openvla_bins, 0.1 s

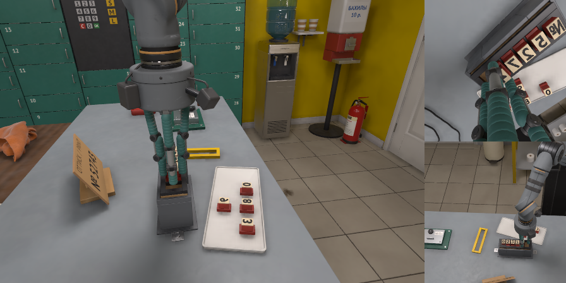R -76 56 498, 2 89 46, -15 -45 88, 26. Camera 1265, -2 -89 -45

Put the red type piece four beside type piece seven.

128 130 129 128 128 128 41
